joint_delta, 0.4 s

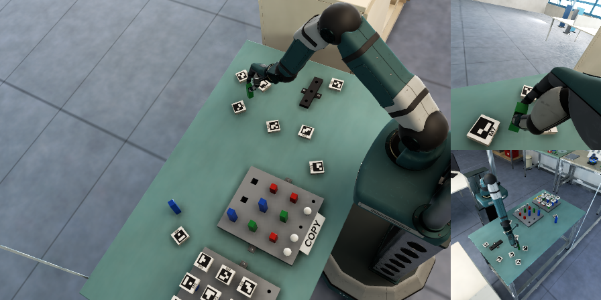R joints 11 49 109 -23 41, 659 -78 93, 31 34 -89, 74 -67 0, 8, tips 15 31 124, 15 61 126, 7 45 64. Torso joints 755. Base. Camera 86 622 1322, 36 -31 -88, -82 -55 -15

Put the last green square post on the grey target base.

R400444647417504492t500509498i501491498m500500500 B500500500
